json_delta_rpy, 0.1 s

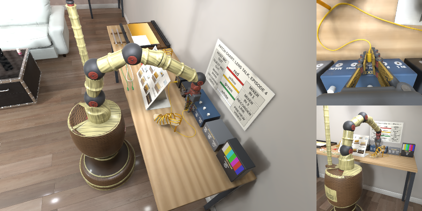R 661 -15 912, -1 -1 -100, -23 97 0, 13. Base. Camera 300 -793 1854, 12 65 -75, 99 -8 8

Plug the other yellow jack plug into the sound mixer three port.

{"arm": {"position": {"x": 1.9, "y": 0.5, "z": 0.2}, "grip": 0.00}}
